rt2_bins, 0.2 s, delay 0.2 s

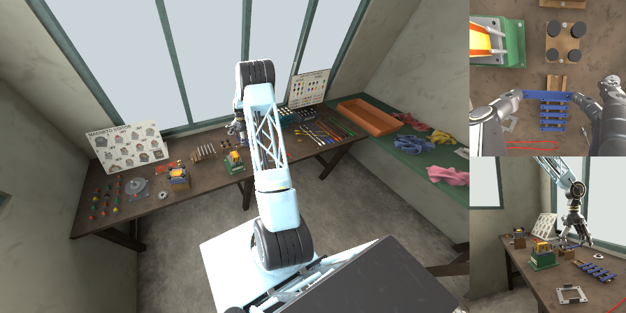R 793 -223 117, 0 0 -100, 100 -6 0, 91, tips 0 -60 176, 30 101 174, 0 54 178, -30 100 174. Camera 11 171 925, 59 -27 -76, -42 -91 0

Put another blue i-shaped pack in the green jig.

0 105 152 138 128 128 128 128 128 128 128 128 126 129 128 128 128 128 127 129
